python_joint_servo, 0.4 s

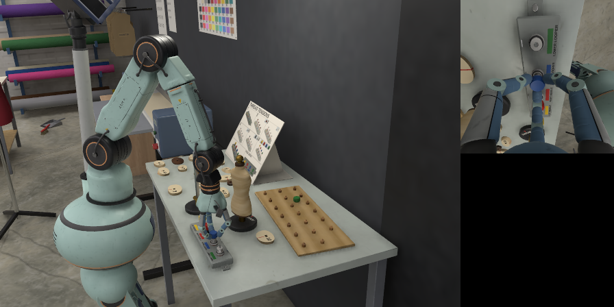R joints 42 26 132 7 20 164, 264 -244 65, 0 0 -100, -84 54 0, 22, tips 0 -19 146, 16 10 146, -17 10 146. Torso joints 321. Base. Camera -75 -1384 782, 32 88 -35, 93 -35 -5
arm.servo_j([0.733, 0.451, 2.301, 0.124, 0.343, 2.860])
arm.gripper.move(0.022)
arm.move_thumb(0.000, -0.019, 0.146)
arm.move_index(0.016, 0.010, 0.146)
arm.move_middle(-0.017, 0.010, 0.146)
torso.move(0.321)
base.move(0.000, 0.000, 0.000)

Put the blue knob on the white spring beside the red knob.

arm.servo_j([0.735, 0.450, 2.299, 0.129, 0.348, 2.311])
arm.gripper.move(0.027)
arm.move_thumb(0.000, -0.021, 0.146)
arm.move_index(0.017, 0.010, 0.146)
arm.move_middle(-0.020, 0.011, 0.146)
